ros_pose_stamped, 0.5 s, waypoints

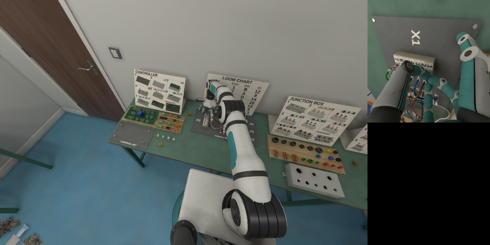R 689 177 896, -27 -7 -96, 63 -77 -12, 1, tips 0 -8 133, 89 -29 145, 4 4 130, -7 9 134, -89 -29 145. Base. Camera 11 206 1760, 53 14 -83, 25 -97 0
pose: {position: {x: 0.6894, y: 0.1770, z: 0.8961}, orientation: {x: -0.930, y: -0.339, z: 0.143, w: 0.012}}
gripper: {position: 0.0007}
thumb: {thumb_x: 0.0000, thumb_y: -0.0080, thumb_z: 0.1328}
index: {index_x: 0.0891, index_y: -0.0292, index_z: 0.1446}
middle: {middle_x: 0.0041, middle_y: 0.0040, middle_z: 0.1302}
ring: {ring_x: -0.0073, ring_y: 0.0087, ring_z: 0.1337}
little: {little_x: -0.0893, little_y: -0.0290, little_z: 0.1447}
base: {forward: 0.0000, left: 0.0000, turn_left: 0.000}

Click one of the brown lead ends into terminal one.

pose: {position: {x: 0.6890, y: 0.1767, z: 0.8897}, orientation: {x: -0.930, y: -0.339, z: 0.142, w: 0.012}}
gripper: {position: 0.0000}
thumb: {thumb_x: 0.0000, thumb_y: 0.0060, thumb_z: 0.1198}
index: {index_x: 0.0895, index_y: -0.0291, index_z: 0.1452}
middle: {middle_x: -0.0028, middle_y: -0.0038, middle_z: 0.1223}
ring: {ring_x: 0.0028, ring_y: -0.0043, ring_z: 0.1207}
little: {little_x: -0.0896, little_y: -0.0291, little_z: 0.1446}
base: {forward: 0.0001, left: 0.0001, turn_left: 0.000}
